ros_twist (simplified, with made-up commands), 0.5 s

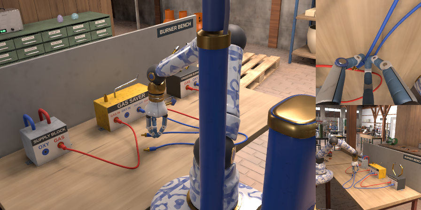R 463 -121 60, 2 9 -100, -86 51 2, 4, tips 0 -18 148, 5 1 149, -5 2 149. Base. Camera -421 579 743, 69 -57 -44, -66 -75 -6

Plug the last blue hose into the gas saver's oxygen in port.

twist: {linear: {x: 0.017, y: -0.004, z: 0.015}, angular: {x: 0.00, y: 0.00, z: -0.07}}
gripper: {position: 0.010}
thumb: {thumb_x: 0.000, thumb_y: 0.006, thumb_z: -0.004}
index: {index_x: -0.010, index_y: -0.007, index_z: -0.008}
middle: {middle_x: 0.010, middle_y: -0.006, middle_z: -0.008}
cmd_vel: {linear: {x: 0.000, y: 0.000}, angular: {z: 0.000}}
